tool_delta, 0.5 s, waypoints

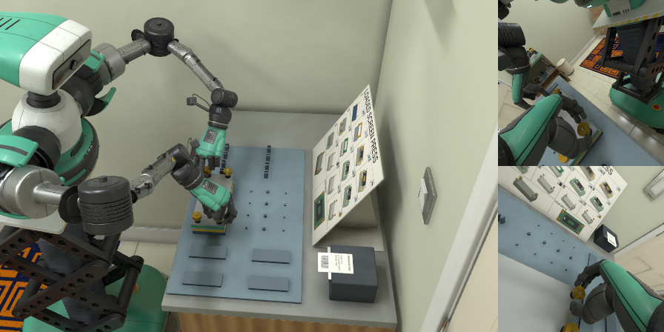R -104 1002 947, -2 100 0, 97 2 -26, 29, tips 16 24 124, 24 65 125, 7 69 126, -10 42 56, -22 42 51. L -147 1000 1138, -1 100 1, 42 0 91, 31, tips 16 -23 124, 24 -70 126, 7 -69 125, -10 -41 58, -22 -40 53. Base. Camera 1080, -1 66 75, 100 2 0

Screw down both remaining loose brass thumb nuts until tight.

R498499500499499397498t500502500i500500500m500500500r501499500l500500500 L500501499500500397500t499499500i500499500m500499500r500499506l501501507 B500500500
